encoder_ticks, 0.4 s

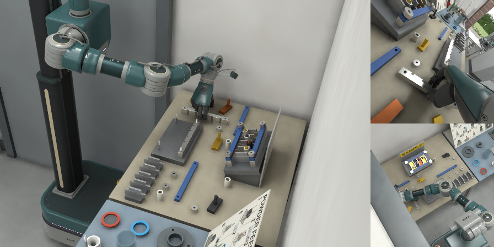R joints 78 -9 -96 60 71 -110 160, 528 116 22, 0 11 -99, 0 -99 -11, 12, tips 15 32 124, 23 60 126, 6 60 125, -9 40 59, -21 39 53. Torso joints 634. Base. Camera 909 -1338 1170, -24 74 -63, 94 34 5
2935,1944,958,2733,2851,798,3865,12,15,32,124,23,60,126,6,60,125,-9,40,59,-21,39,53,634,0,0,2048

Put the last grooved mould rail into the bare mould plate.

2989,1965,999,2789,2883,740,3867,0,18,60,112,21,45,120,5,45,118,-10,42,57,-21,40,52,634,0,0,2048
